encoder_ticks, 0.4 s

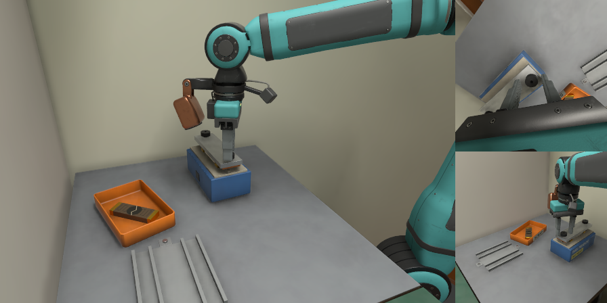R joints 1 -14 115 0 79 -2, 512 -6 121, 0 0 -100, -2 100 0, 41. Camera 436 609 402, 12 -90 -42, -99 -13 0
2058,1892,3356,2049,2945,2027,41

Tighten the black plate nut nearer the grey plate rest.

2057,1894,3364,2049,2935,2027,41
